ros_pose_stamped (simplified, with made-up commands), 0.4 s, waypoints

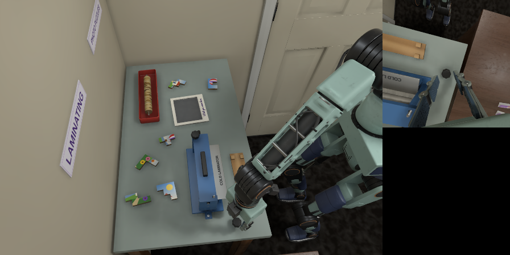R 513 262 67, 0 1 -100, -53 85 0, 46. Base. Camera 654 510 925, -1 -58 -82, -100 4 -2
pose: {position: {x: 0.5131, y: 0.2620, z: 0.0667}, orientation: {x: -0.275, y: 0.961, z: 0.002, w: 0.002}}
gripper: {position: 0.0456}
base: {forward: 0.0000, left: 0.0000, turn_left: 0.000}

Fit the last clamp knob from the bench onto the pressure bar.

pose: {position: {x: 0.5132, y: 0.2613, z: 0.0306}, orientation: {x: -0.276, y: 0.961, z: 0.005, w: 0.004}}
base: {forward: 0.0001, left: -0.0002, turn_left: 0.000}
